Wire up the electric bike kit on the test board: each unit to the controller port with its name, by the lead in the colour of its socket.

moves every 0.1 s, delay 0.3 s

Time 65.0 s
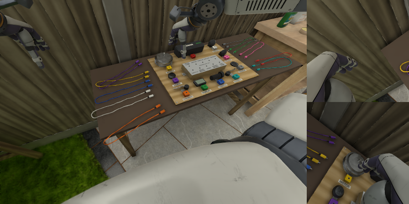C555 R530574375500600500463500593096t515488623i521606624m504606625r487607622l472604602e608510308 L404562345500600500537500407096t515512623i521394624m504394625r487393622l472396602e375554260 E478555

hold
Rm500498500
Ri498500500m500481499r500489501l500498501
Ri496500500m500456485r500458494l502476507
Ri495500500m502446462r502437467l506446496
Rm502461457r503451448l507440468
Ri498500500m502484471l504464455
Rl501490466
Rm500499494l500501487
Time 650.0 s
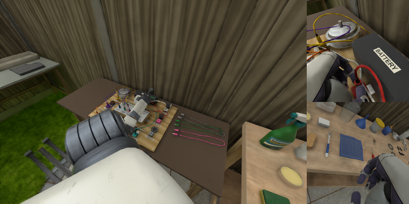C544 R636589173500600500585500552006t518532606i518562608m507544574r490540566l478539559e563573107 L478680440520589541582508443001t523463605i518441607m507455563r490457556l478458551e465624328 E558543

L500515499499498500500
L500516499499496501500
L500517499498494501500
L501514500499492500500
L500512499499490500500
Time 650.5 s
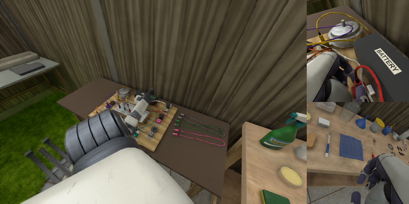C544 R636589173500600500585500552006t518532606i518562608m507544574r490540566l478539559e563573107 L478680440518589542584508446001t522463605i518440608m507455563r490457556l478458551e467624329 E558543

L500513499499489501500
L500513499499488501500
L500513499499488500500
L500513499498492500500
L499513499498496500500
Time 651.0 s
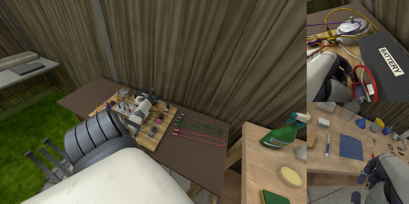C544 R636589173500600500585500552006t518532606i518562608m507544574r490540566l478539559e563573107 L478681440511589544591509459001t521463605i518440608m507455563r490457556l478458551e473623331 E558543

hold
hold
L498509499t502475483i507528480
L498504499t501479487i505525484m500500499r500499499
L498501499t500483489i504522487l500500499
L498499499t500486492i504518490
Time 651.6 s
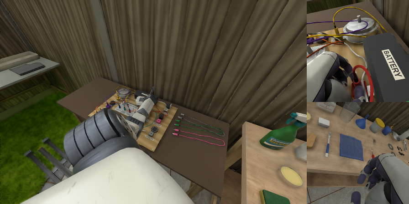C544 R636589173500600500585500552006t518532606i518562608m507544574r490540566l478539559e563573107 L478681440506589545594510468001t520463605i518440608m507455563r490457556l478458551e477622333 E558543

Lt499489494i502514492
Lt499490495i502513493
L500499500t498491496i500511494
Lt499492495m500500501l501500501
Lt500492496i502509495
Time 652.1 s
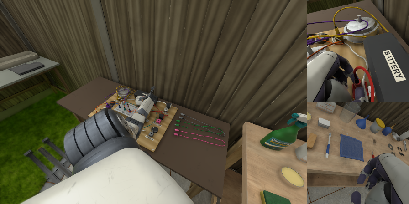C544 R636589173500600500585500552006t518532606i518562608m507544574r490540566l478539559e563573105 L478681439506590544594509468001t520464606i520442609m507455562r490456555l478458550e477622331 E558543

Lt499496498i501506497
L500499500t499497499i501505498m500501501r500501501
Lm500501502r500501502l501501502
L500499500t499496498i501505497r500501502
Lt500497498i501505497m500500502r500501502
Ll500500501
hold
Lm500500501r500500501l500500501
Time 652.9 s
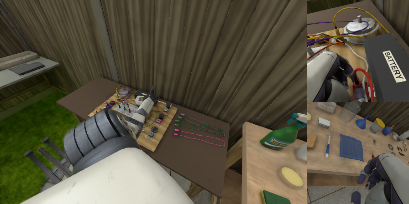C544 R636589173500600500585500552006t518532606i518562608m507544574r490540566l478539559e563573105 L478680439506590544594509468001t518465607i518442609m507456565r490458558l479459552e477622331 E558543

Lt499498499i500502498m500501503r500500502l500500502
Lt499501500i500498499m500501505r500501505l500500503
Lt499503500i499496499m499499505r500500504l500502505
Lt500503500i500496499m499499504r500499503
Lm500500502r500500502l501501503
Li500499500m500500502
hold
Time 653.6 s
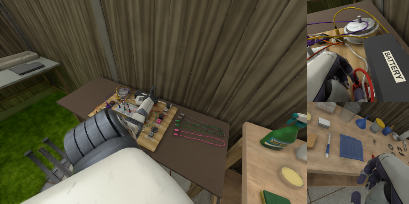C544 R636589173500600500585500552006t518532606i518562608m507544574r490540566l478539559e563573105 L478680439506589544594509468004t517467606i518440608m506456570r490459563l478460557e477622331 E558543

L501498498m500500502r500501501
L500490491504500499500
L497482484508501497500r500501501
L495473478509502497500
L495465478508502498500e475514469
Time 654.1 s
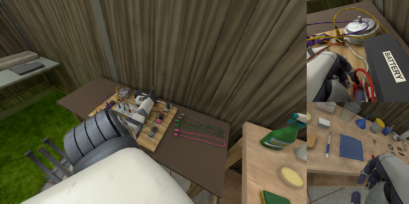C544 R636589173500600500585500552006t518532606i518562608m507544574r490540566l478539559e563573105 L478680438507589545594509468007t518469606i518437608m506456574r490459565l479461559e476622331 E558543

L499456483505503500500e479508480
L502450489501504502500e484501492
L504443494497505504500e489497503
L504441495495506505500e491493511
L505441495494506505500e494491515
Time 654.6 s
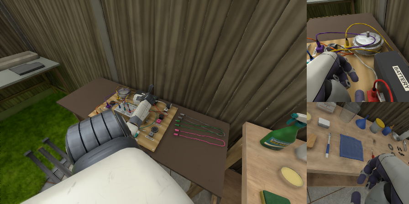C544 R636589173500600500585500552006t518532606i518562608m507544574r490540566l478539559e563573106 L477663430511583555593510466007t518469606i518437608m506456574r490460566l479461560e466630318 E558543

L505441494494506506500e495488519
L508447491492508508500e495487520
L511454488490511510500e494485521
L513465486488512511500
L513475485488512512500
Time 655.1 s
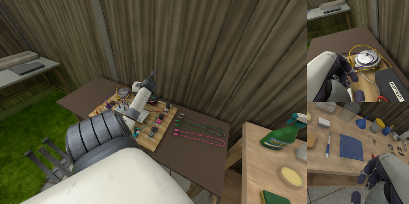C544 R636589173500600500585500552006t518532606i518562608m507544574r490540566l478539559e563573106 L479634426508588546588515456007t518469606i518437608m506456574r490460566l479461560e462626322 E558543

L514484484488513512500
L514490484488513512500
L514493484488512512500
L515494484488512512500
L515494483488513512500
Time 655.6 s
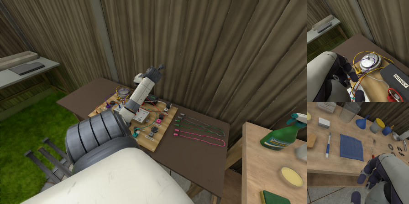C544 R636589173500600500585500552006t518532606i518562608m507544574r490540566l478539559e563573106 L485620418497596528573521435007t518469606i518437608m506456574r490460566l479461560e460620331 E558543

L515494483488513511500
L515495483488512511500e508495508
L515495484488512511500e532511496
L515495484488512512500e552522486
L516495484489512511500e556521482
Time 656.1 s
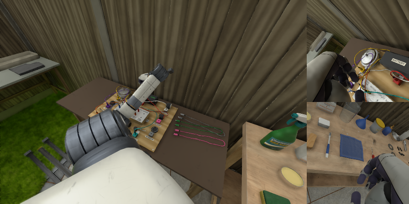C544 R636589173500600500585500552006t518532606i518562608m507544574r490540566l478539559e563573106 L492617409481598510553519417007t518469606i518437608m506456574r490460566l479461560e459616336 E558543

L513496486491510510500e543512486
L509497490493508507500e528506491
L503499494496504504500e515503495
L500499498498502502500e506501499
hold
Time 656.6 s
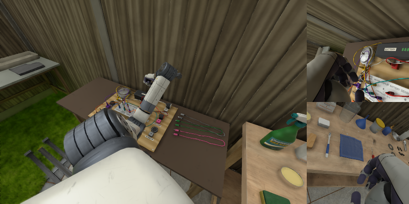C544 R636589173500600500585500552006t518532606i518562608m507544574r490540566l478539559e563573106 L498615401465594498534511407007t518469606i518437608m506456574r490460566l479461560e478622331 E558543

L500500501500500500500
hold
B499501497
B496506487
B493513472
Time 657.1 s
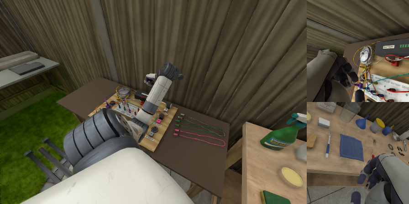C544 R636589173500600500585500552006t518532606i518562608m507544574r490540566l478539559e563573105 L498614400462593496531509405007t518469606i518437608m506456574r490460566l479461560e483623330 E558543

L499501500 B488521457
B484526444
B480530434
B477532429
B474533425
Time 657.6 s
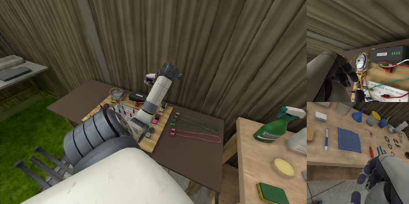C544 R636589173499600500585501552006t518532606i518562608m507544574r490540566l478539559e566573106 L498615400462592496531509405007t518469606i518437608m506456574r490460566l479461560e481623329 E558543

B473530426
B473527428
B474523435
B477518445
B482513458
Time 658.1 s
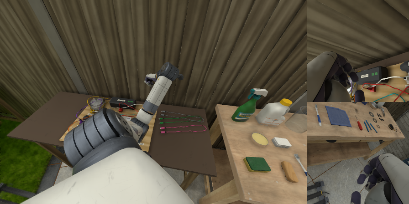C544 R636589173500600500585500552006t518532606i518562608m507544574r490540566l478539559e568573107 L499615400462593496531509405007t518469606i518437608m506456574r490460566l479461560e482623329 E558543

B487509471
B494504487
hold
hold
hold
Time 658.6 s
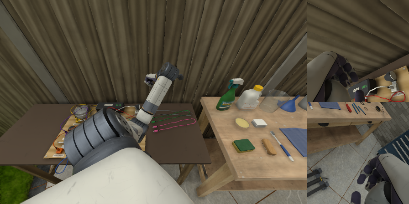C544 R636589173500600500585500552006t518532606i518562608m507544574r490540566l478539559e565573106 L499615400462593496531509405007t518469606i518437608m506456574r490460566l479461560e483623330 E558543

hold
hold
hold
hold
hold
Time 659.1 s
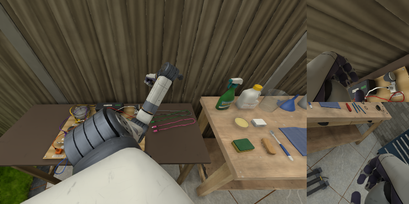C544 R636589173500600500585500552006t518532606i518562608m507544574r490540566l478539559e563573106 L498615400462593496531509405007t518469606i518437608m506456574r490460566l479461560e482623330 E558543

hold
hold
hold
R500503500e500503500 L500503500e500503500
R500509500e500509500 L500509500e500509500
